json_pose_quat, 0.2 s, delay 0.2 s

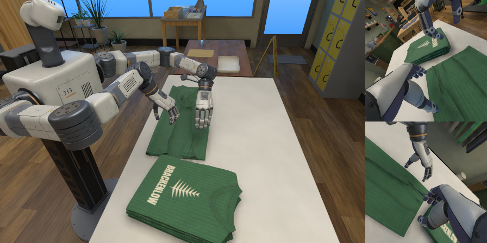R 429 125 185, -14 -5 -99, 92 36 -14, 43, tips 15 18 124, 21 76 125, 4 76 125, -12 76 122, -28 78 110. L 532 255 113, -6 -9 -99, -35 94 -6, 93, tips 15 7 124, 21 -101 125, 4 -100 125, -13 -101 122, -28 -100 105. Base. Camera 816 -496 711, -35 72 -60, 91 42 -3
{"right": {"position": [0.429, 0.125, 0.185], "rotation": [0.041, -0.565, -0.822, 0.060], "gripper": 0.043, "thumb": [0.015, 0.018, 0.124], "index": [0.021, 0.076, 0.125], "middle": [0.004, 0.076, 0.125], "ring": [-0.012, 0.076, 0.122], "little": [-0.028, 0.078, 0.110]}, "left": {"position": [0.532, 0.255, 0.113], "rotation": [0.039, 0.174, -0.983, 0.037], "gripper": 0.093, "thumb": [0.015, 0.007, 0.124], "index": [0.021, -0.101, 0.125], "middle": [0.004, -0.100, 0.125], "ring": [-0.013, -0.101, 0.122], "little": [-0.028, -0.100, 0.105]}, "base": [0.000, 0.000, 0.000]}

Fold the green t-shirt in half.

{"right": {"position": [0.429, 0.126, 0.185], "rotation": [0.042, -0.565, -0.822, 0.059], "index": [0.021, 0.075, 0.125], "middle": [0.004, 0.075, 0.125], "little": [-0.028, 0.077, 0.110]}, "left": {"position": [0.567, 0.199, 0.137], "rotation": [0.007, 0.163, -0.987, 0.007], "index": [0.021, -0.100, 0.125], "little": [-0.028, -0.101, 0.104]}}
